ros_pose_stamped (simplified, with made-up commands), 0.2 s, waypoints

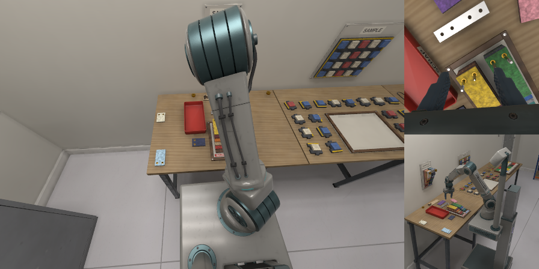R 533 -7 143, 9 -4 -99, -48 -88 -1, 59. Base. Head -5 56. Camera -6 144 695, 56 -5 -83, -9 -100 0
pose: {position: {x: 0.5327, y: -0.0069, z: 0.1429}, orientation: {x: 0.967, y: -0.249, z: 0.051, w: 0.010}}
gripper: {position: 0.0588}
base: {forward: 0.0000, left: 0.0000, turn_left: 0.000}
head: {pan: -0.086, tilt: 0.978}

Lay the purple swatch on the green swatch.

pose: {position: {x: 0.5792, y: -0.0262, z: 0.1381}, orientation: {x: 0.907, y: -0.418, z: 0.048, w: 0.019}}
base: {forward: -0.0001, left: 0.0000, turn_left: 0.000}
